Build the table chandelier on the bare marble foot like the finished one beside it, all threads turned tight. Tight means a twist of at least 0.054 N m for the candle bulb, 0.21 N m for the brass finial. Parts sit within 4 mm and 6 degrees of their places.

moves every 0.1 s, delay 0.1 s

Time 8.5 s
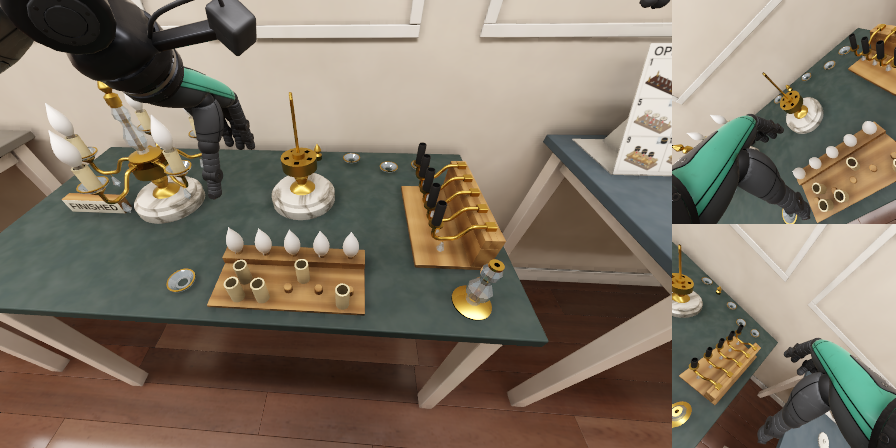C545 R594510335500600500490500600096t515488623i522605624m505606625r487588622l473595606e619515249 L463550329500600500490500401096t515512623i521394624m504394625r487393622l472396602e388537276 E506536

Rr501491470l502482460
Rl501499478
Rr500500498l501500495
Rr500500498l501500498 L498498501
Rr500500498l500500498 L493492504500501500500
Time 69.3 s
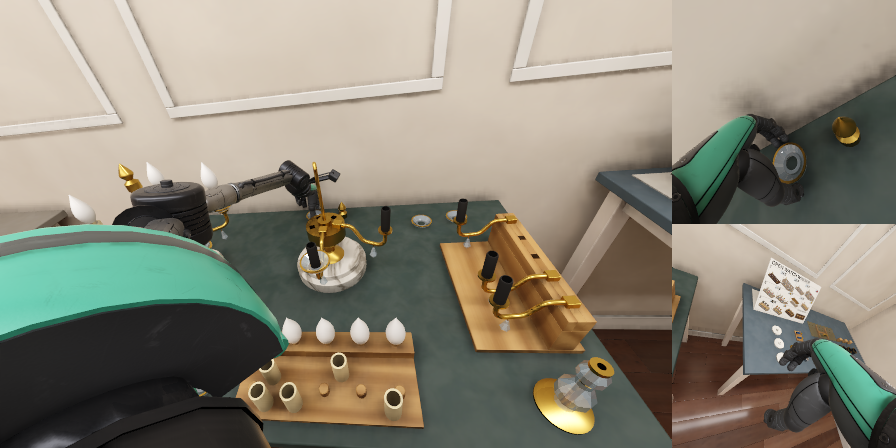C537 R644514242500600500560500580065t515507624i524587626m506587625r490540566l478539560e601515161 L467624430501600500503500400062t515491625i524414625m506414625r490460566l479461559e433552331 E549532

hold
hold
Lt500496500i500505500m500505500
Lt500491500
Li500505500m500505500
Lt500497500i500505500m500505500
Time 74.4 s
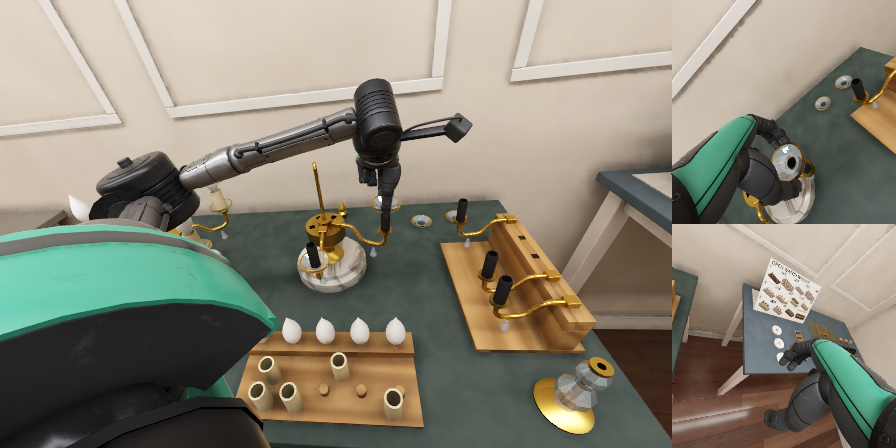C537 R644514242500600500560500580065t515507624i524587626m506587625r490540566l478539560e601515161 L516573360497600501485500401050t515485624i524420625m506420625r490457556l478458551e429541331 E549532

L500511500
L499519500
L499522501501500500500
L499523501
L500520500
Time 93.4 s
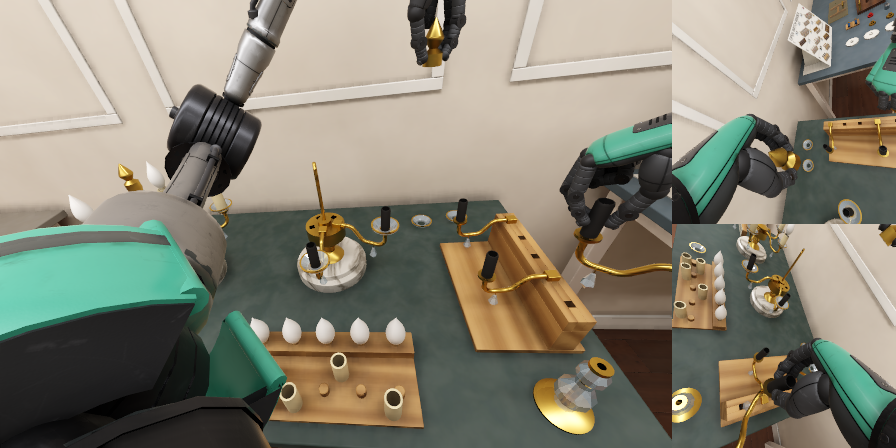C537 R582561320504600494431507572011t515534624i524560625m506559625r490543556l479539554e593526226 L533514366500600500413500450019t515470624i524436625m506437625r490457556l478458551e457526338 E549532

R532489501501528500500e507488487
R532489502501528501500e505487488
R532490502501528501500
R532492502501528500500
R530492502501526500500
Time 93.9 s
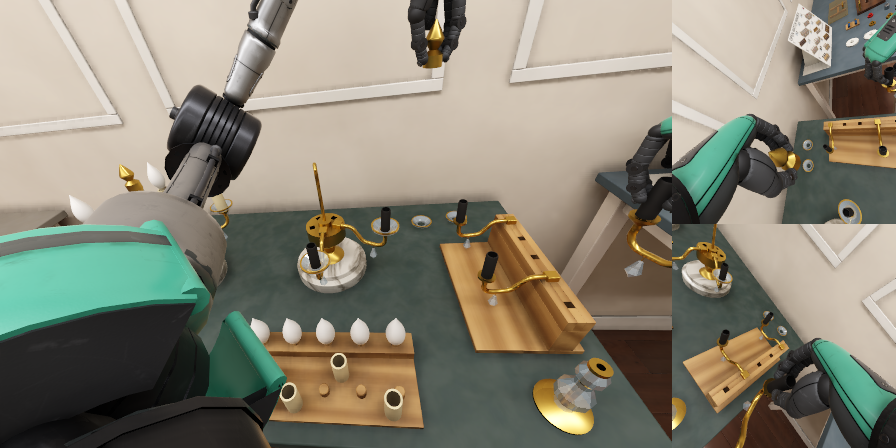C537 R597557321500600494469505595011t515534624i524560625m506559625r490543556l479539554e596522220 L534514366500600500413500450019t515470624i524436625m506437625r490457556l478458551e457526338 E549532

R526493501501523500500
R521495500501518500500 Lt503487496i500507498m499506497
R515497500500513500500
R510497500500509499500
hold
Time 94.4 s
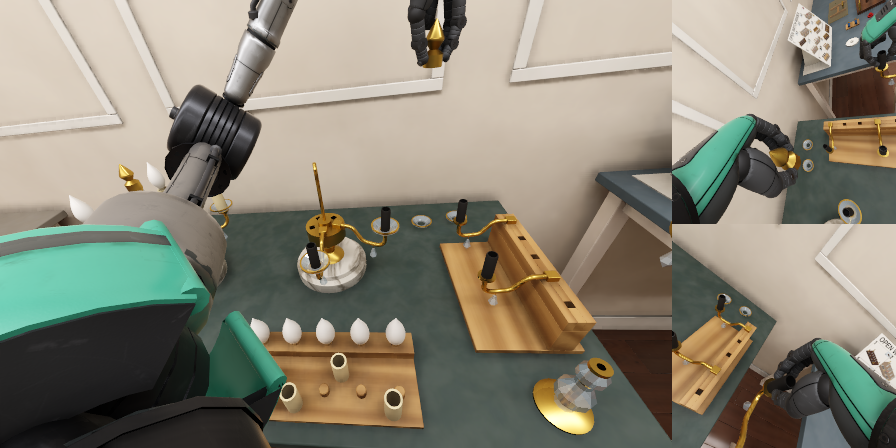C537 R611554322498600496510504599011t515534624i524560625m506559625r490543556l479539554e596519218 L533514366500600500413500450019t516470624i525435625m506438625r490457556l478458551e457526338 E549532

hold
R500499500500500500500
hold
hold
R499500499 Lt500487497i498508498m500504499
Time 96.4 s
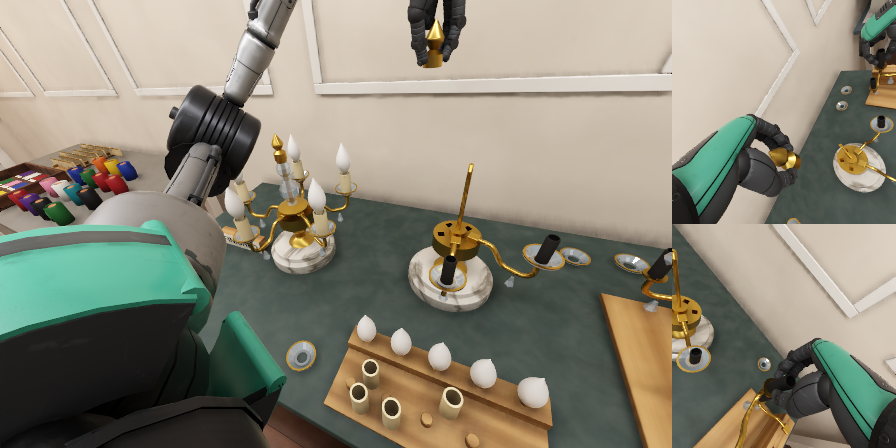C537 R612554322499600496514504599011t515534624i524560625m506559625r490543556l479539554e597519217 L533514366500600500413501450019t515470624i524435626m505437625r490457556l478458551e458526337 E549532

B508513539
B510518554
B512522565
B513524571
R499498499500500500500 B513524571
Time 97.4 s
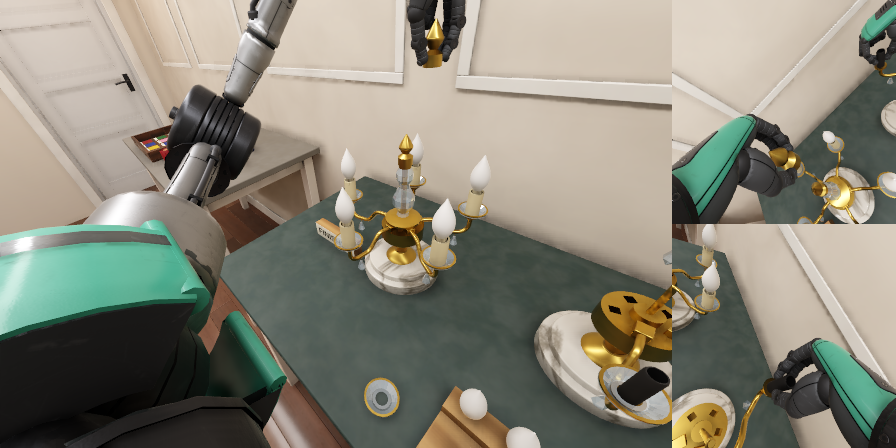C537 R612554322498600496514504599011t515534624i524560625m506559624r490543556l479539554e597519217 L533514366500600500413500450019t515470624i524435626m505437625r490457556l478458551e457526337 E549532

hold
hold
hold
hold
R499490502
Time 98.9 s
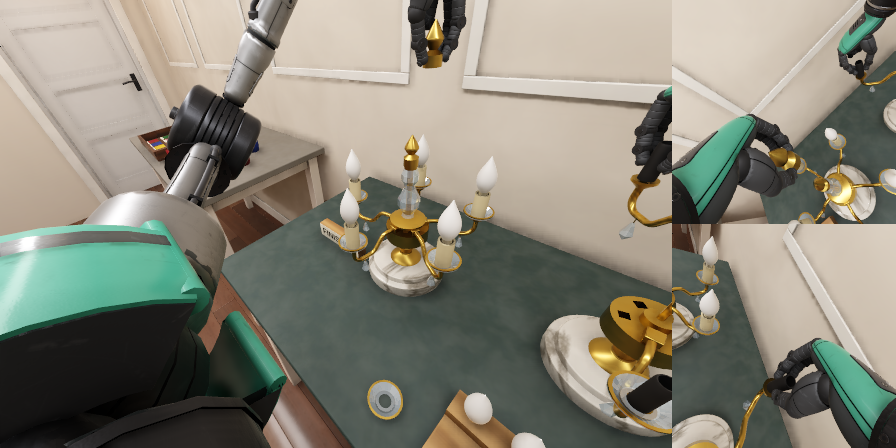C537 R607552335498600495513505599011t515534624i524560625m506558624r490543556l479539554e584519234 L533514366500600500413500450019t515470624i524435625m505437625r490457556l478458551e457526338 E549532

R499547501e511522494
R500537500e508517496
R499528500e504513498
R500516499e503507499
R500511499e501504499
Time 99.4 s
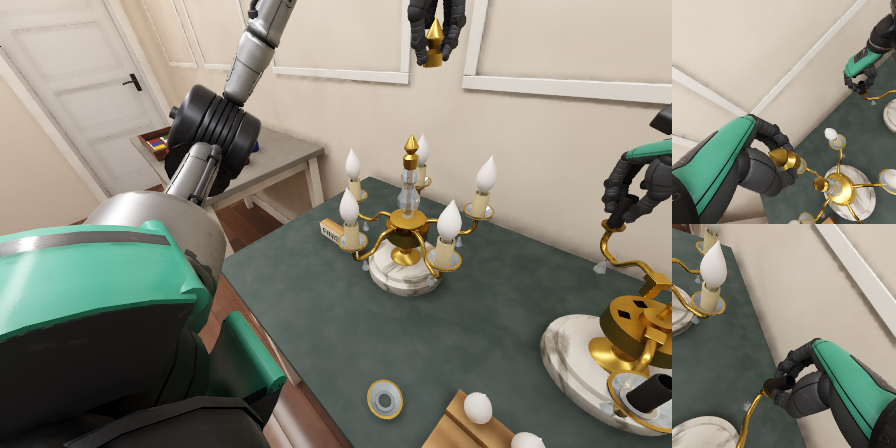C537 R607575336498600495513505599011t515534624i524560625m506558624r490543556l479539554e588528232 L533514366500600500413500450019t515470624i524435625m505437625r490457556l478458551e457526338 E549532

hold
hold
hold
R499499498
R499500497
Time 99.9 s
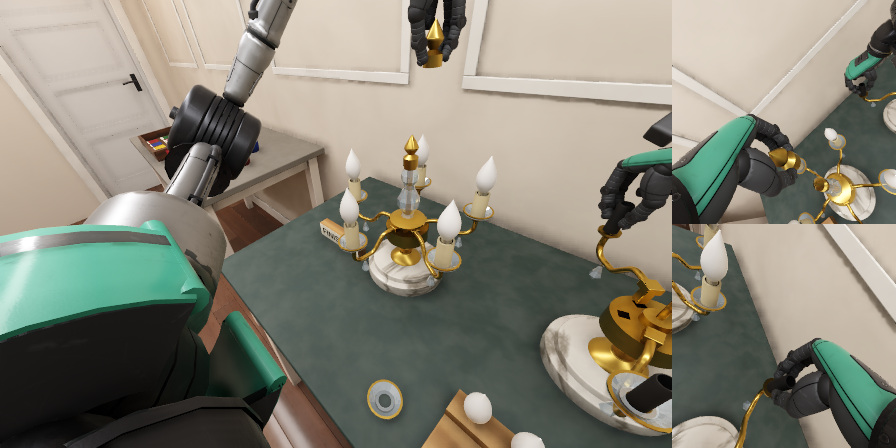C537 R607577336498600495513505599011t515534624i524560625m506558624r490543556l479539554e589529231 L533514366500600500413500450019t515470624i524435625m505437625r490457556l478458551e457526338 E549532

R500502497
R500505498
R500504499
hold
hold
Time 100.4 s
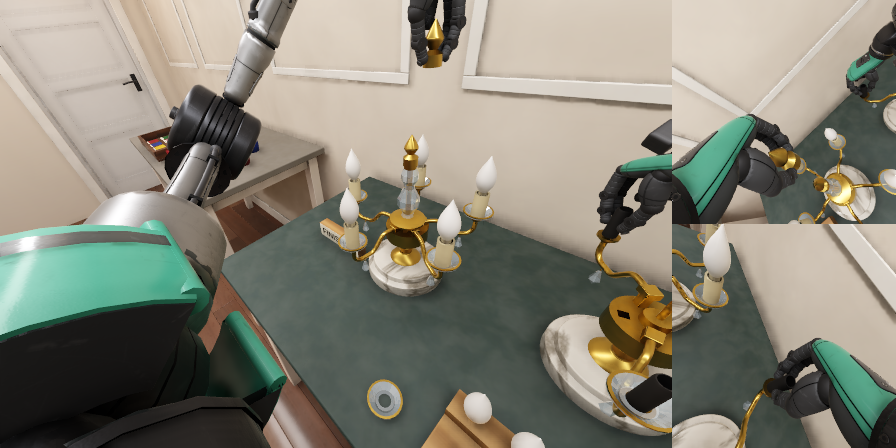C537 R607579335498600495513505599011t515534624i524560625m506558624r490543556l479539554e590530230 L533514366500600500413500450019t515470624i524435625m505437625r490457556l478458551e457526338 E549532

hold
R499502499
R499506499501500500500
R500509499
R500509499
R500508500
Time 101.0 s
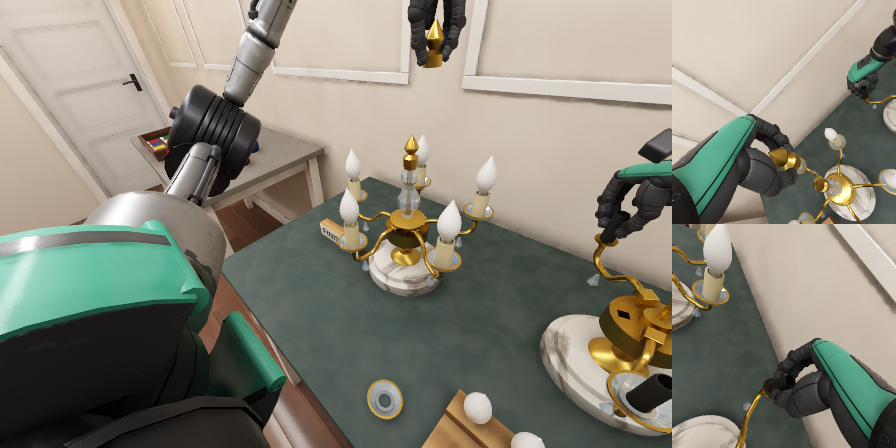C537 R607581335498600496513504599011t515534624i524560625m506558624r490543556l479539554e590531230 L533514366500600500413500450019t515470624i524435625m505437625r490457556l478458551e457526338 E549532

R500507500
hold
hold
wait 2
E499500
E486500
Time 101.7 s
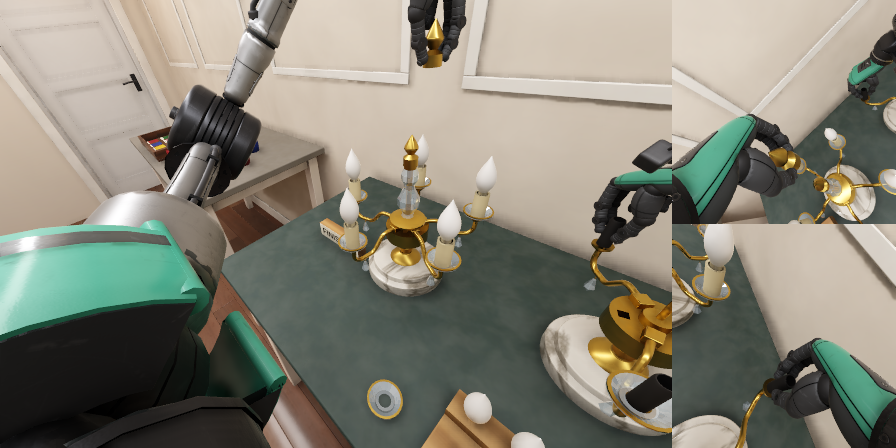C537 R607584335498600496513504599011t515534624i524560625m506558624r490543556l479539554e590533230 L533514366500600500413500450019t515470624i524435625m505437625r490457556l478458551e457526338 E549532

E461500
E428500
E395500
E367500
E348500
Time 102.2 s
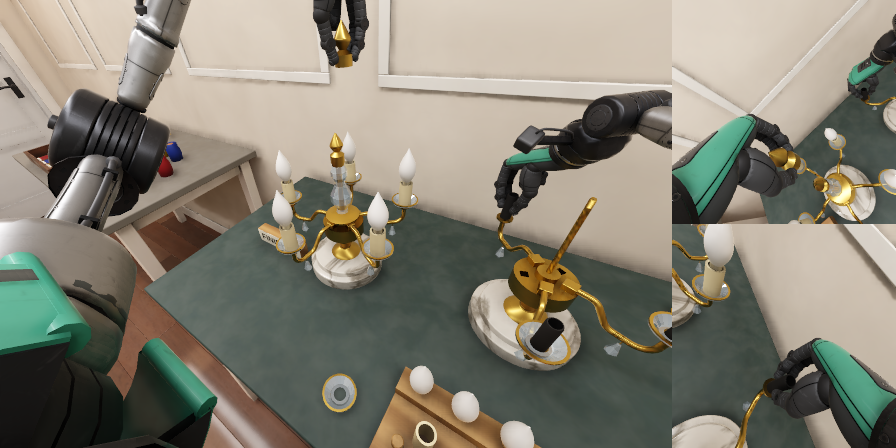C539 R570583361499600496483504599011t515534624i524560625m506558624r490543556l479539554e585532256 L491513370500600500432500427019t515470624i524435625m505437625r490457556l478458551e426525320 E531532

E340500
E343500
E356500
E379500
E410500
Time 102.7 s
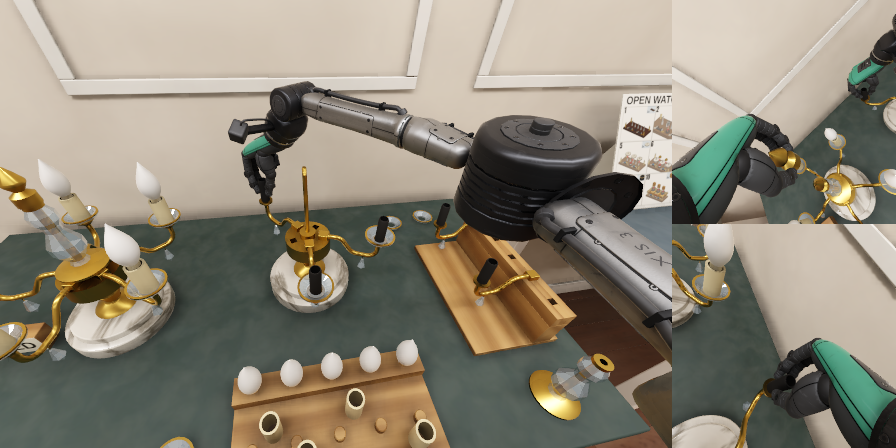C540 R453583371502600496418504558011t515534624i524560625m506558624r490543556l479539554e539532308 L391513321500600500504500400019t515470624i524435625m505437625r490457556l478458551e381525240 E486532

E445500
hold
hold
hold
hold
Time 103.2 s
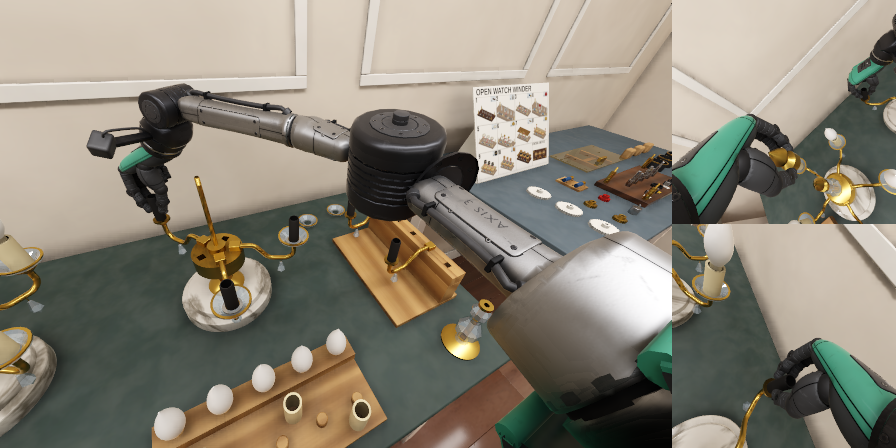C539 R419583355503600497407504536011t515534624i524560625m506558624r490543556l479539554e518532315 L371513292500600500528500404019t515470624i524435625m505437625r490457556l478458551e381525211 E472532

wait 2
Rt501512497i499494498m500496498l500499501
Rt500504499i500498499m500499499
R500498499t500499500i500501500m500501500l500501500
R500496499t500499500i500501500m500501500l500501499
R500489499t500498500i500502500m500502500
R501480500t500498500i500502500m500502500l501500500
R505469501t500495500i499505500m500506500r500499502l501500501
R513462502500497500500t500490500i500511500m500511501l500500503
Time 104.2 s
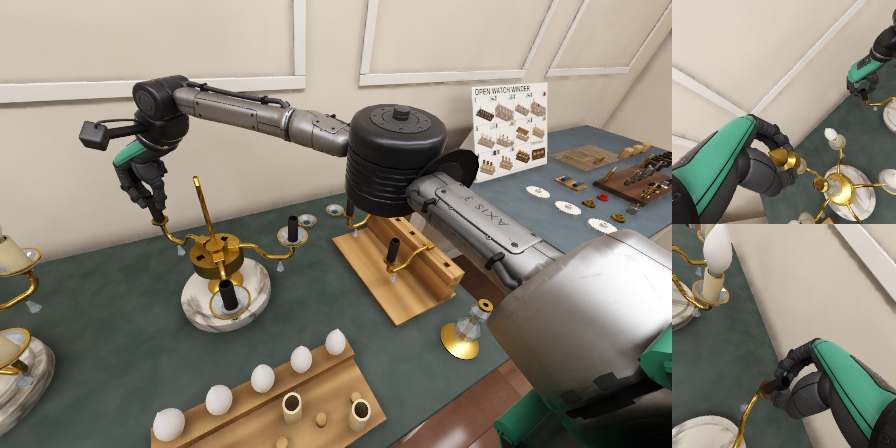C539 R419580355503600497407504536016t515531625i524563626m506561625r490543556l478539554e517530315 L371513291500600500529500404019t515470624i524435625m505437625r490457556l478458551e381525210 E471532

R532468507500492500500t500490500i499511500m500511501r500498506l500500503e529486511
R551482513500488500500i500506500m501507500r500499504l500500503e545494517
R561495517500486500500r500497504e555503516
R563502518500484501500r500498503l501500502e552509513
R563506517500484501500r500499503e549512509
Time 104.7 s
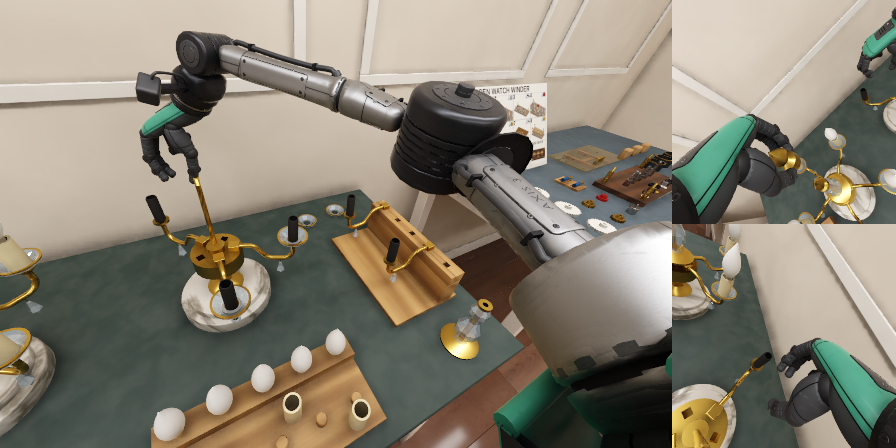C539 R436567360503600498402503522039t515520625i524575626m506574625r490540562l478539558e534526320 L371513291500600500529500404019t515470624i524435625m505437625r490457556l478458551e381525210 E471532

R563508517500484500500e546513504
R562510516500484500500r500501502e539512502
R562512517500484500500e536512499
R562513517500485500500e533511497
R562514517500485500500e528510496
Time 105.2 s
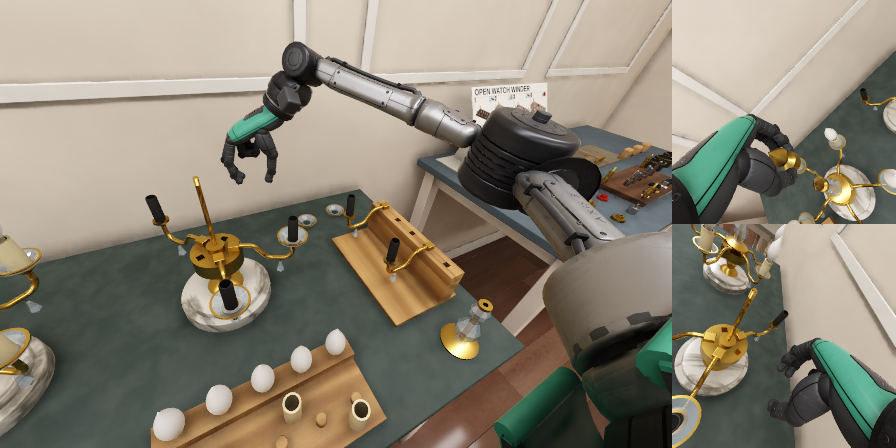C539 R468571368502600500400502494040t515519625i524575626m507574625r490540565l479539560e557532323 L371513291500600500529500404019t515470624i524435625m505437625r490457556l478458551e381525210 E471532

R561514517499485500500e523509495 Lt500487496m501505498
R561514516499485501500e519507496
R560515516500485500500
R557514516500485500500
R547512513500488500500
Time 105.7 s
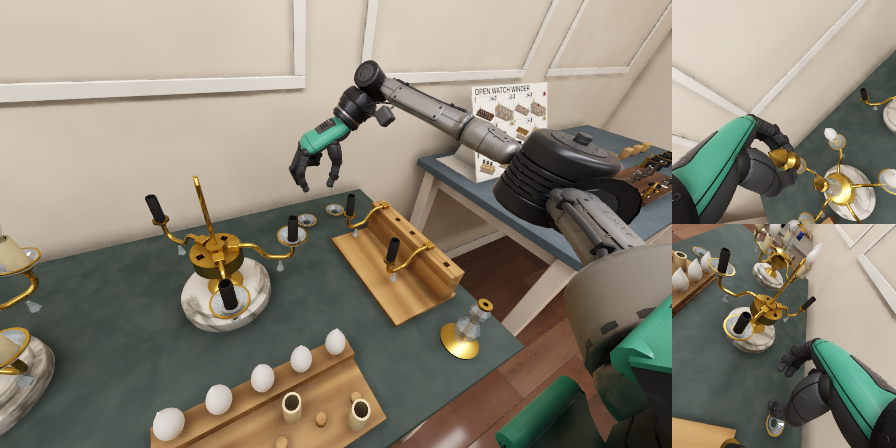C539 R499578377500600500405500468040t515519625i524575626m507574625r490540566l479539560e569536320 L371513291500600500529500404019t514470624i524436625m506437625r490457556l478458551e381525210 E471532

R536509510500491500500
R525507506500494500500
R516505504500496499500
R508502502500498499500
hold
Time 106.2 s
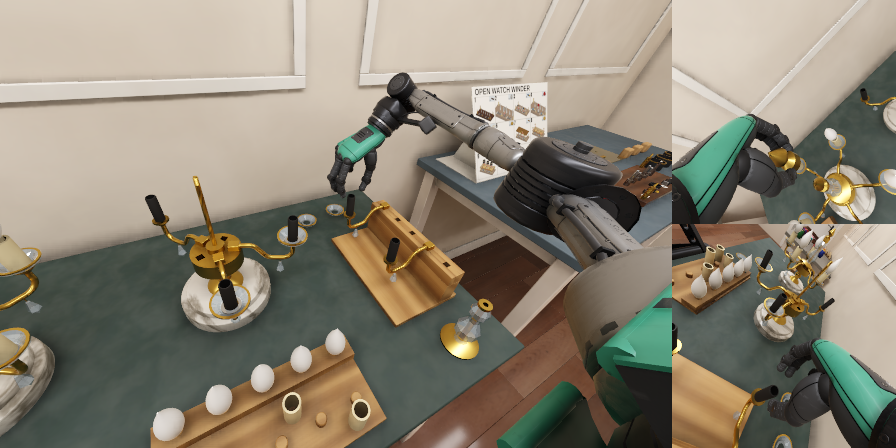C539 R517583381499600500411500454040t515519625i524575626m507574625r490540566l479539560e569538320 L371513291500600500529500404019t514470624i524436625m506437625r490457556l478458551e381525210 E471532

Lt502487497
hold
R500501500t500503500i500496500m500498500
R499507502t500506500i500494500m500495500
R499515503500499500500
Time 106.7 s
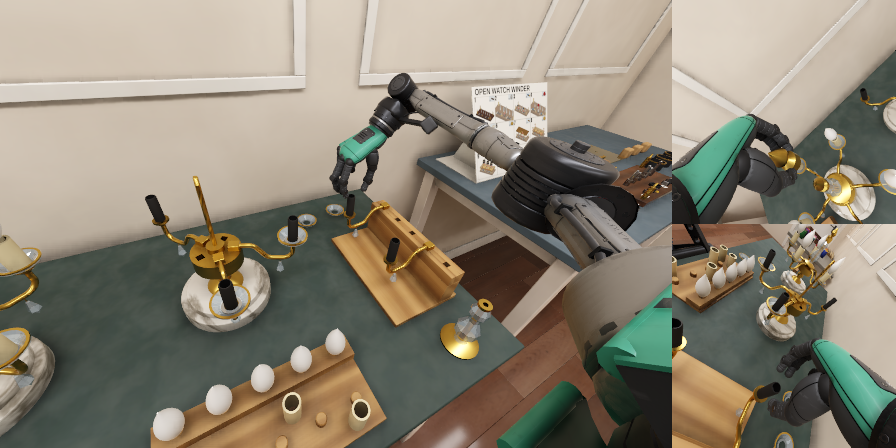C539 R517583382500600500412500453037t515521625i524572626m507573625r490540566l479539560e569538320 L371513291500600500529500404019t515470625i524436625m506437625r490457556l478458551e381525210 E471532

R499521502m500499500
R500523500t500508498i499496499m500497499r500500499l500500499
R500519500t500501500i500499500m500499500r500500501l499500500
R500513500t500498500r500500501l500500501
R500506500l500500501
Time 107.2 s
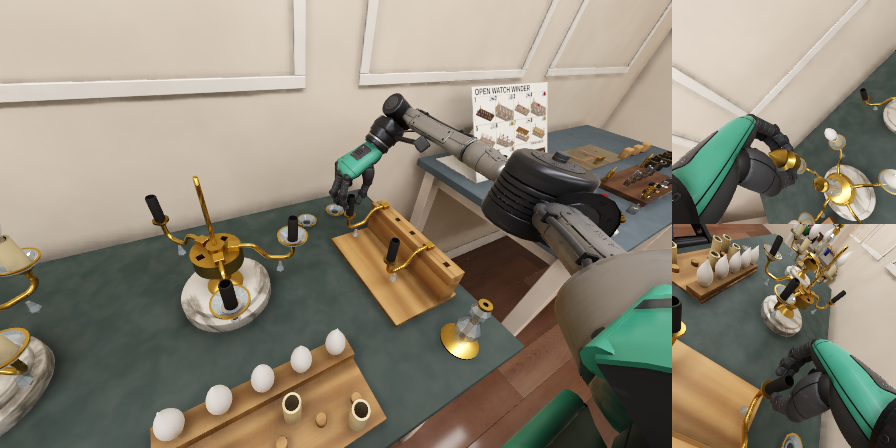C539 R517592382500600500412500452024t515529624i523567625m506568625r490540565l479539559e567542321 L371513291500600500529500404019t515470625i524436625m506437625r490457556l478458551e381525210 E471532

Ri500501500l501500500
hold
Lt503487496
Rt500502500i500497500m500498500
R500499499t500505500i500495500m500496500
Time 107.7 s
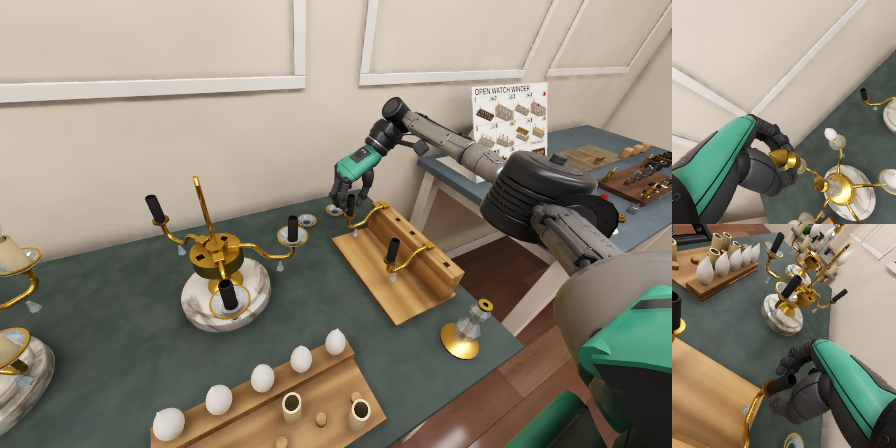C539 R517594382500600500412500452028t515525624i524568625m507569625r490540566l479539560e566542321 L371513291500600500529500404019t516470624i524435625m506437625r490457556l478458551e381525210 E471532

Ri500495500m500495500
R500499499t500504500i500494500m500495500
Rt500504500i500495500m500495500
Ri500494500m500495500
Rt500504500i500499499m500495500
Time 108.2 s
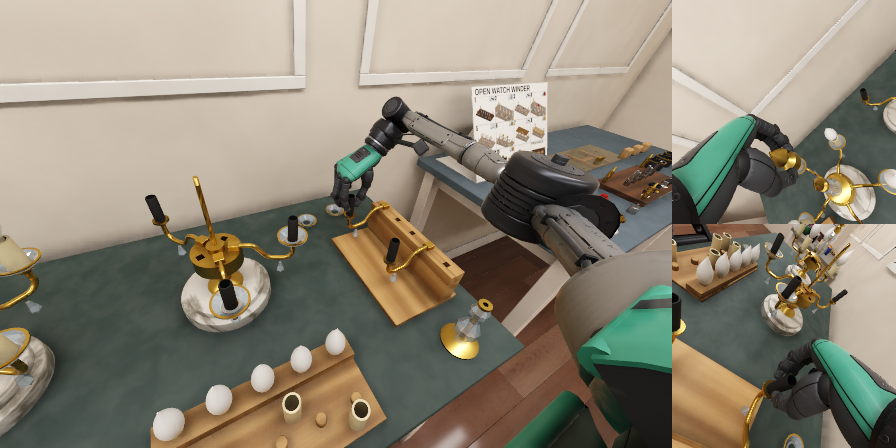C539 R517594382500600500412500452015t515531624i524561626m507561625r490540566l479539560e567542321 L371513291500600500529500404019t516470624i524435625m506438625r490457556l478458551e381525210 E471532

Rt500503499i499497499m500499499r500500499
Rt501509497i499495498m499497498r500500497l500500498
R500499500501500498500t501510496i499494498m499496497
R500497499503500496500i499494498r500500497l501500497e504493500
R499496499503500494500t500510497i499493498m500495498r500500497
R499495499503501494500r500500497l501501497
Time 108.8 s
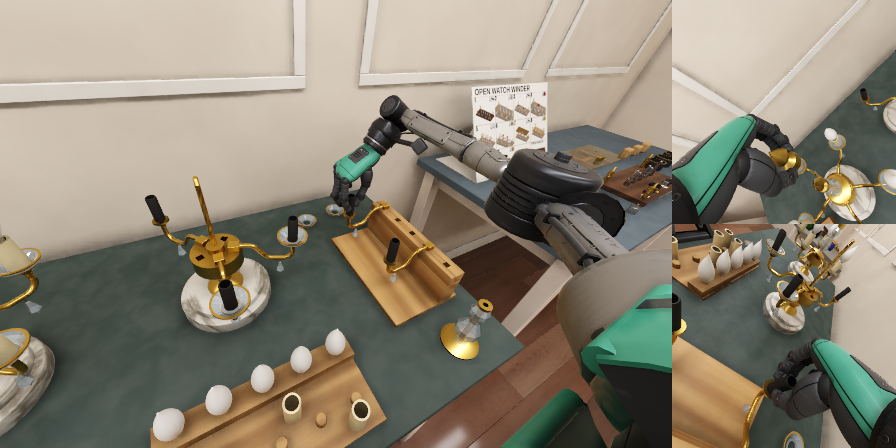C539 R517594382503600502412503452012t516533624i524559625m506560624r490540563l479539557e567542320 L371513291500600500529500404019t516470624i524435625m506438625r490457556l478458551e381525210 E471532

R499495499t501512497r500500497
R500493499501500499500r500500497l500500498 Lt500487496
R501489500t501513496r500500497l500500498
R501487500t501514496i498493498m500495498l500500498
R500485499t501515495m500494498r499501498l500501498
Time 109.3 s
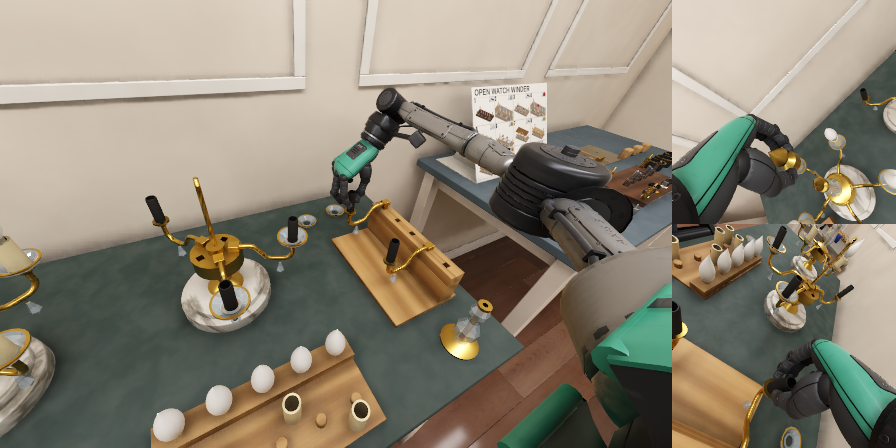C539 R517591382508600504412509453011t515533624i524558625m506560624r491540559l479540554e568539320 L371513291500600500529500404019t515470624i524435625m506438625r490457556l478458551e381525210 E471532

R500486499
R500490500r500501499l500501499
R500495500r500502499l500501499
hold
hold
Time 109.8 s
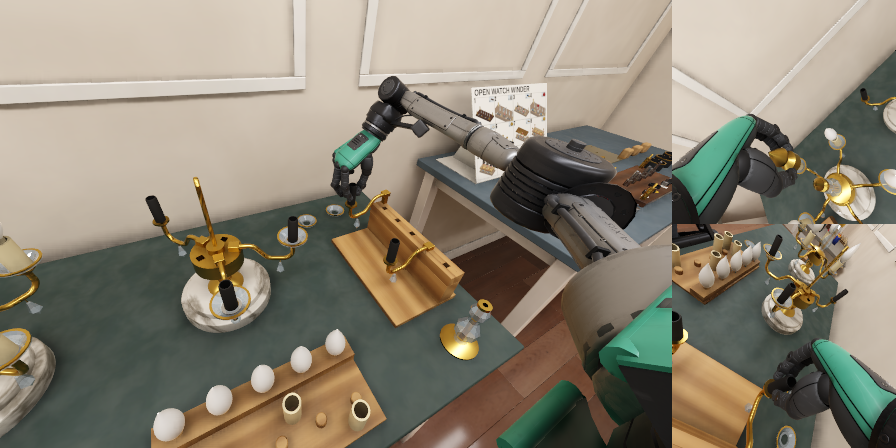C539 R517586382508600504412509453011t515533624i524558626m506560625r490541556l478541551e568538321 L371513291500600500529500404019t515470624i524435625m506437625r490457556l478458551e381525210 E471532

Rr500501499l501499502
hold
Rl501499503
hold
Rl501499502
hold
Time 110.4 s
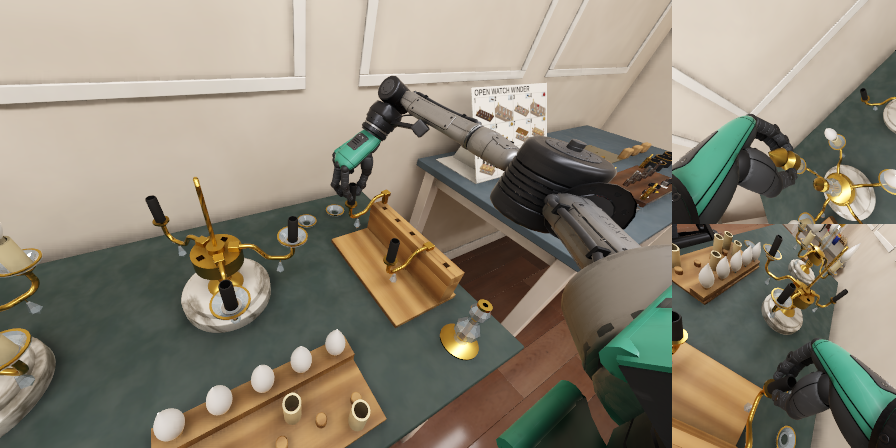C539 R517586382508600504412509453011t515533624i524558626m506560625r490543556l479540553e568538321 L371513291500600500529500404019t515470624i524435625m506437625r490457556l478458551e381525210 E471532

hold
hold
Lt502487496m499505498
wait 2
R497496501500503500500
R493493504500506500500
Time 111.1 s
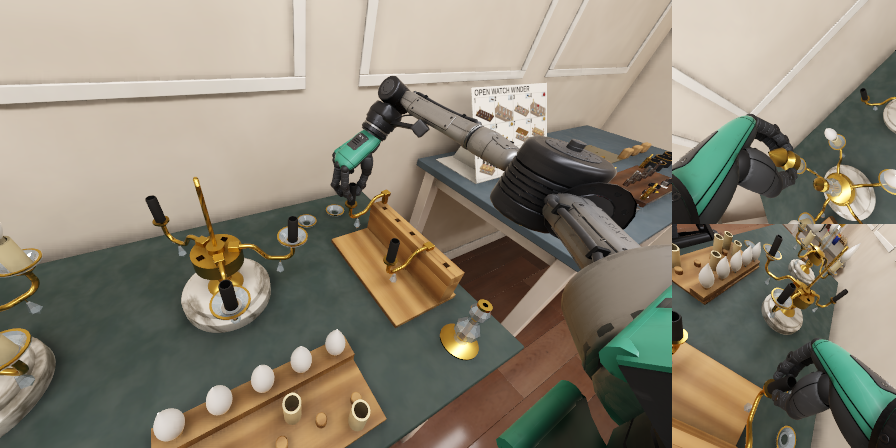C539 R517586382508600504412509453011t515533624i524558626m506560625r490543556l479539555e568538321 L371513291500600500529500404019t515470624i524435625m506438625r490457556l478458551e381525210 E471532

R488491507500512500500
R483491509500517500500
R477490511500523501500
R473490512500527501500
R471490511500529501500e499493500
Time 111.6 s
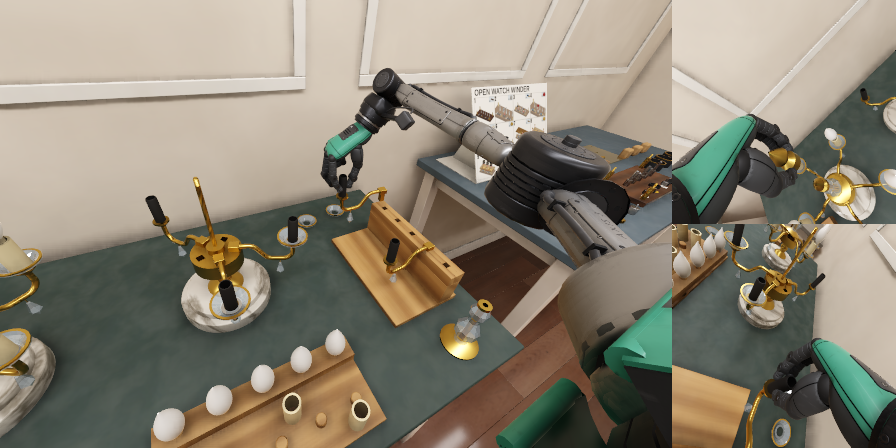C539 R510582386509600502403509475011t515533624i524558626m506560625r490543556l479539555e566537321 L371513291500600500529500404019t515470624i524435625m505438625r490457556l478458551e381525210 E471532

R471491509501529501500
R471491507501529501500
R472492505501529501500
R472493503501530501500
R472493501501530501500
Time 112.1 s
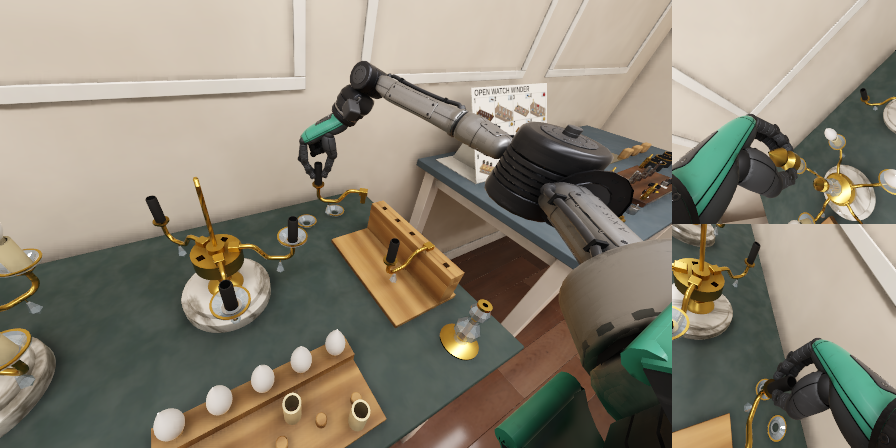C539 R496578390508600498403508521011t515533624i524558626m506560625r490543556l479539555e565534321 L371513291500600500529500404019t515470624i524435625m505438625r490457556l478458551e381525210 E471532

R472493498500530501500e495488500
R472493496500529501500e490485501
R473494495501530501500
R473494493501530501500
R474495490501530501500
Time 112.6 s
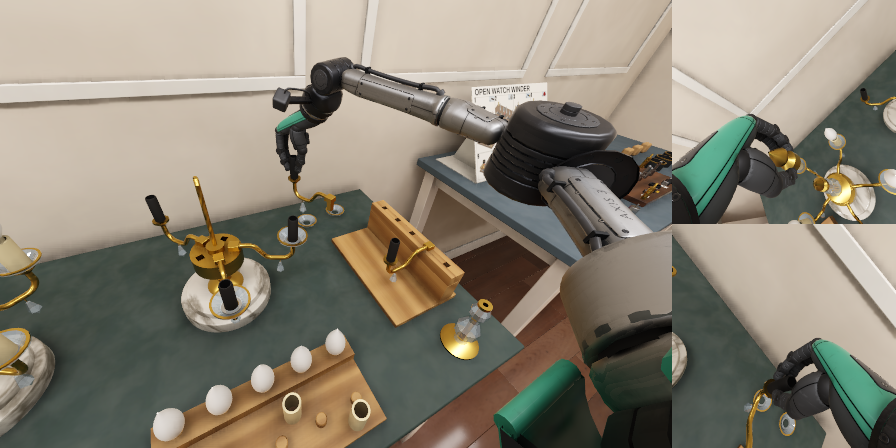C539 R480575390505600496430506571011t515533624i524558626m506560625r490543556l479539555e561528322 L371513291500600500529500404019t515470624i524435625m505438625r490457556l478458551e381525210 E471532

R474494488501530501500
R474495486500530500500
R474495484500530500500
R474496482500530500500e464489496
R476497481501529500500e461490495
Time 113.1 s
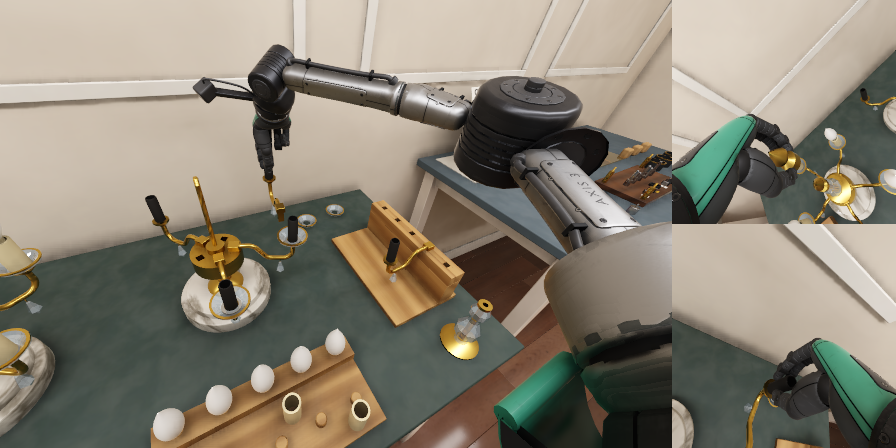C539 R467573384502600496475504597011t515533624i524558626m506560625r490543556l479539555e548523322 L371513291500600500529500404019t515470624i524435625m505438625r490457556l478458551e381525210 E471532

R479498482501525500500e465495494
R483500484501521500500e470499494
R488502487500515500500e478498494
R492503491500509500500e485500496
R496501496500504500500
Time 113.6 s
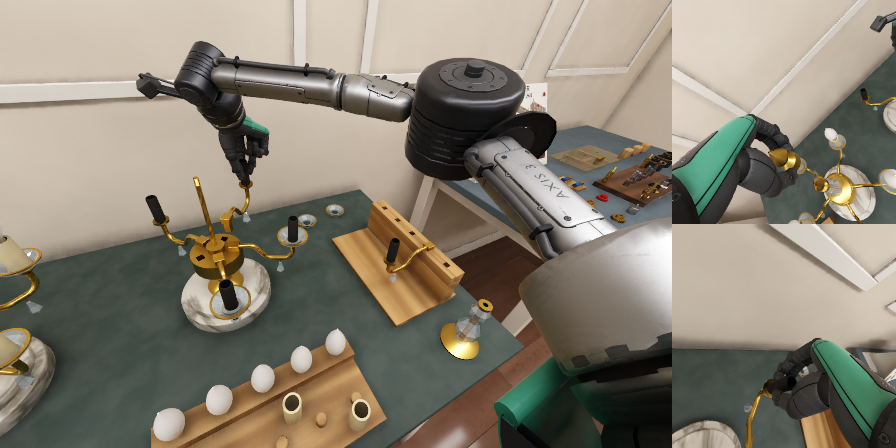C539 R456573375500600497516503599011t515533624i524558626m506560625r490543556l479539555e532520319 L371513291500600500529500404019t515470624i524435625m505438625r490457556l478458551e381525210 E471532

hold
hold
hold
hold
hold
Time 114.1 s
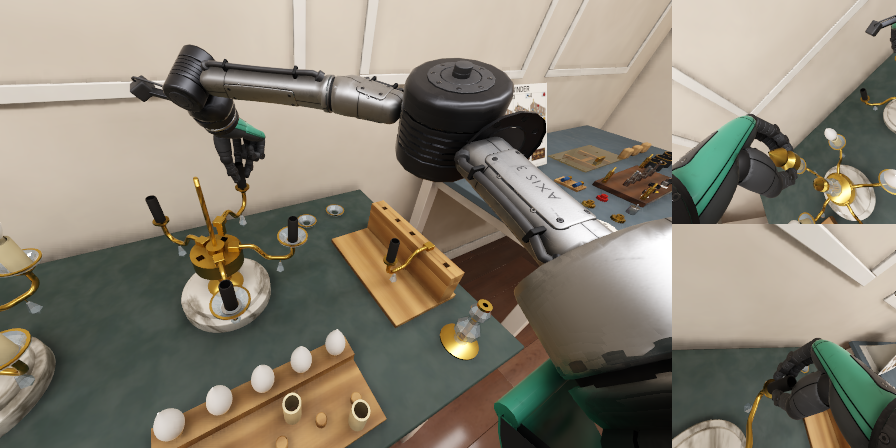C539 R455573374500600497520503598011t515533624i524558626m506560625r490543556l479539555e530521319 L371513291500600500529500404019t515470624i524435625m505438625r490457556l478458551e381525210 E471532

R501500500
hold
hold
hold
R501502500499501500500
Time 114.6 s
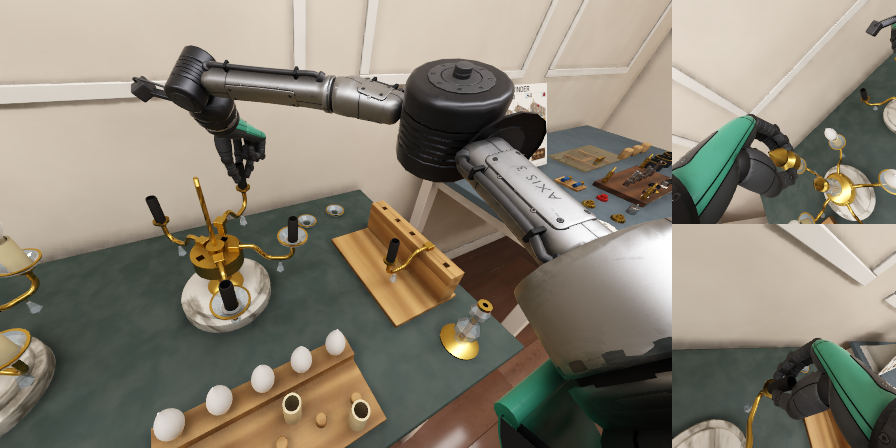C539 R455573375500600497520503598011t515533624i524558626m506560625r490543556l479539555e530521319 L371513291500600500529500404019t515470624i524435625m505438625r490457556l478458551e381525210 E471532

R501505501
R500506501500501500500 Lt501487497
R500505500
R500504500
R501503500
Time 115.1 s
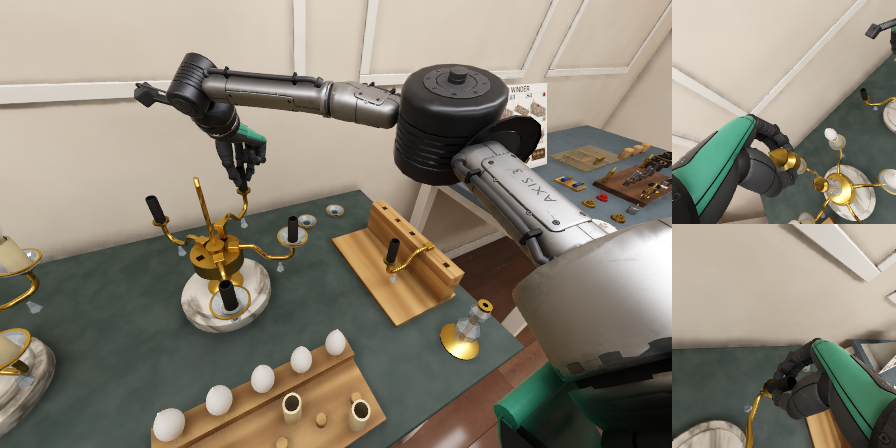C539 R455576375500600497521503598011t515533624i524558626m506560625r490543556l479539555e530522319 L371513291500600500529500404019t515470624i524435625m505438625r490457556l478458551e381525210 E471532

R501503500
R500504499
hold
hold
R501499500
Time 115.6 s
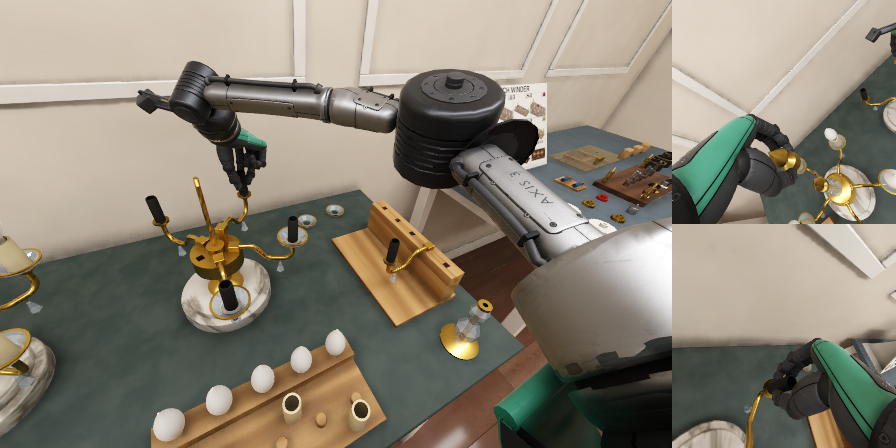C539 R455578375500600497521503598011t515533624i524558626m506560625r490543556l479539555e530523319 L371513291500600500529500404019t515470624i524435625m505438625r490457556l478458551e381525210 E471532

hold
hold
hold
R500503499501500501500
R500506498501499501500
R500509499
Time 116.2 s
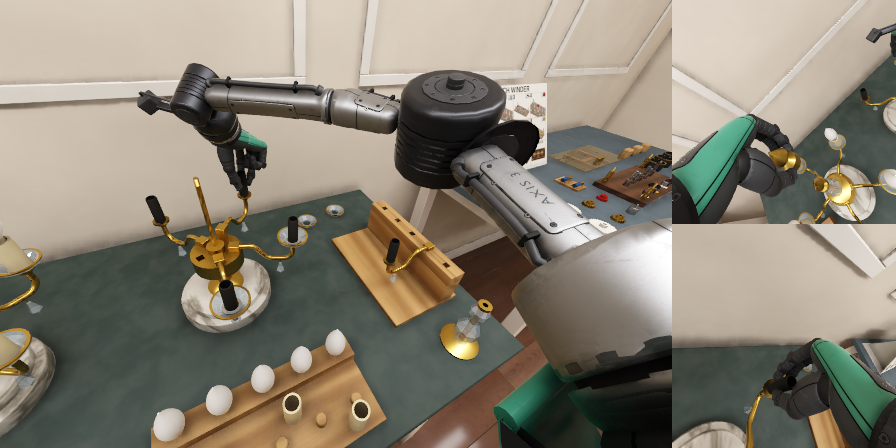C539 R455578375500600498521502598011t515533624i524558626m506560625r490543556l479539555e530523319 L371513291500600500529500404019t515470624i524435625m505438625r490457556l478458551e381525210 E471532

R500509500
R500508500
R500506499
R501504499
hold
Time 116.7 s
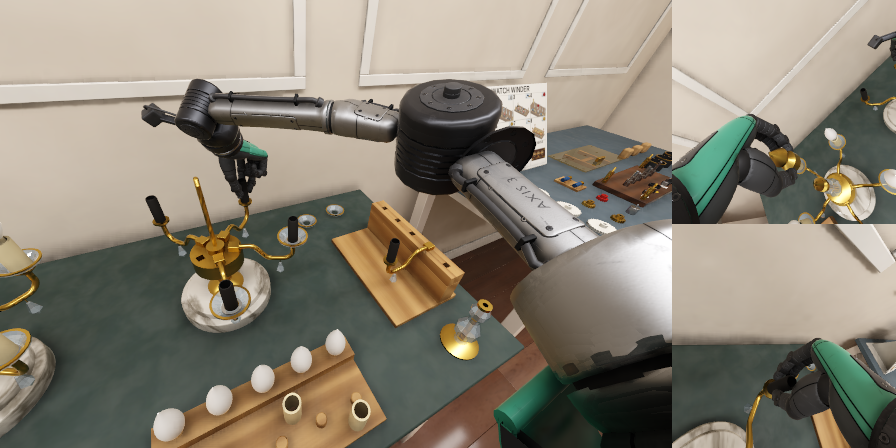C539 R455583375499600498520502598011t515533624i524558626m506560625r490543556l479539555e531525319 L371513291500600500529500404019t515470624i524435625m505438625r490457556l478458551e381525210 E471532

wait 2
R500499499t501507498i499496499m500497499l500499501
R500498499t500499500i500499500m500499500l500500501
R500497499i500501500m500501500l500501500
R500496499t500499500i500501500m500502500l500501499
R500489500t500499500i500502500m500502500
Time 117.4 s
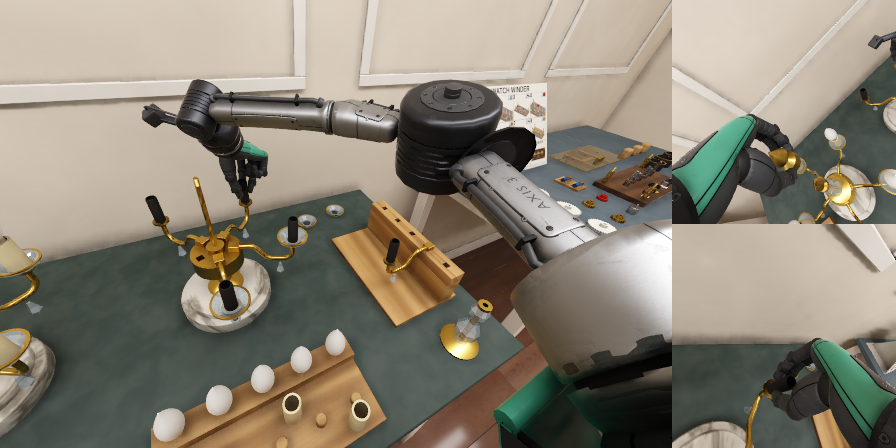C539 R455583375499600498520502598014t515532624i524560626m506561625r490543555l479540555e531526320 L371513291500600500529500404019t515470624i524435625m505438625r490457556l478458551e381525210 E471532

R501480500t500498500i500503500m500503500
R505467498501497500500t500492500i499510499m500508499r500498503l501500502e511483499
R512461495501491500500t500489500i500513499m500512499r500498506l500500503e523478501
R526469491500480500500m500508500r500499505
R538483486500471500500i500504500r500499502l500500502
